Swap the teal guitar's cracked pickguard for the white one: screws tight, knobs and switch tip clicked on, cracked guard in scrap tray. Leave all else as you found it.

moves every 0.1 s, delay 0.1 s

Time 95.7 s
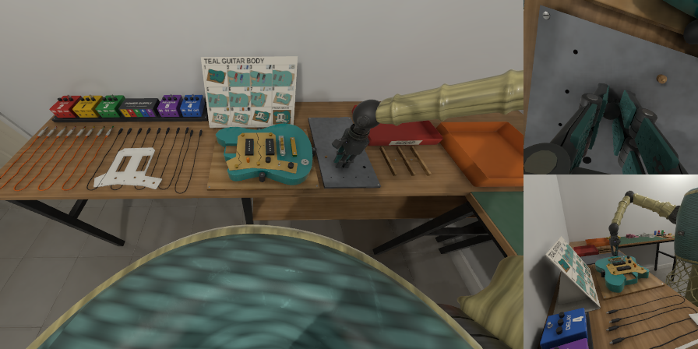C554 R584650375500600500499500600017e654522307 E507555

R499503500
hold
R500500500
hold
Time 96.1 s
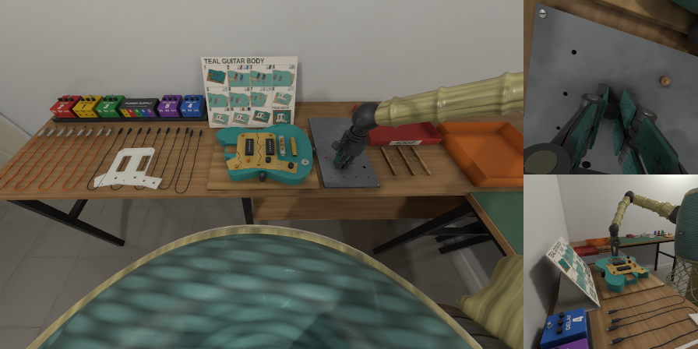C554 R584651375500600500499500600017e654523308 E507555

R500500500500500500515
hold
R499499500
R499491500
R499481500
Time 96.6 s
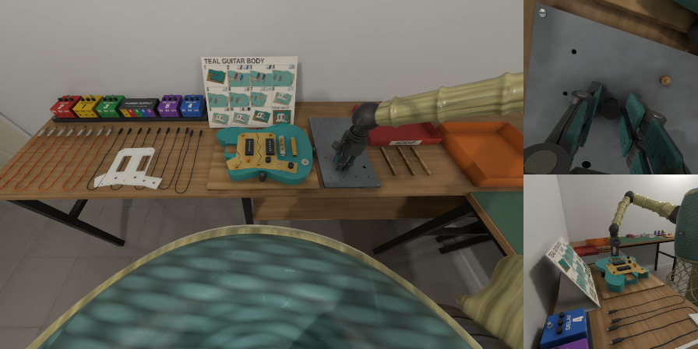C554 R584651375500600500499500600032e654523308 E507555

R498469499e503489487
R494461499e503486485
R484460499e495482492
R472463499e487480501
